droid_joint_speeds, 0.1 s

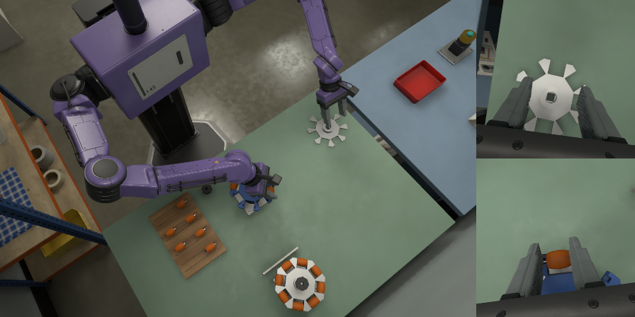R joints 99 17 66 89 65 48 28, 581 50 103, 41 35 -84, 65 -76 0, 35. L joints 126 84 39 113 60 55 11, 527 393 105, 50 -7 -87, -14 -99 0, 57. Torso joints 765. Base. Camera 755 -202 1133, -30 21 -93, 64 76 -3

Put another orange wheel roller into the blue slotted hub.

[0.34, 0.37, 0.03, 0.45, 0.04, 0.23, 0.10, 0.63, 0.00, 0.00, 0.00, 0.01, -0.01, 0.01, 0.01, 0.39, 0.000, 0.000, 0.000, 0.00]
